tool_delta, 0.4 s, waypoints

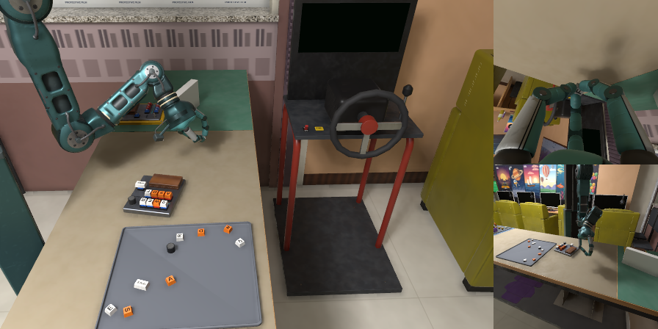R -141 610 997, 45 83 32, -25 -23 94, 9, tips 0 -8 152, 13 8 152, -13 8 153. Base. Camera 1495, 0 58 81, 100 -1 0

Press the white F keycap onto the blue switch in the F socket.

R585590477484525428491t500500499i492498496m508498497 B500500500
